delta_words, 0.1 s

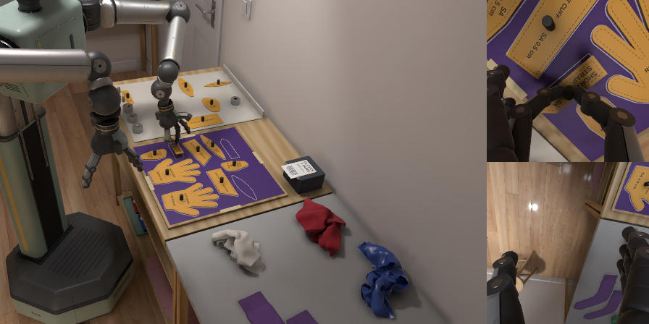R -276 858 962, -1 100 0, 75 0 66, 126, tips 0 -75 145, 23 74 147, 0 74 147, -23 74 147. L -163 1139 1490, 22 97 -4, -33 4 -94, 8, tips 0 15 144, 23 -77 145, 0 -11 146, -23 -78 145. Base. Camera 1197, 6 63 77, 100 -10 0

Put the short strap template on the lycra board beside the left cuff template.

R right 0 L right 1 away 1 close 8t500488495i500500500m500518491r500499500 B500500500
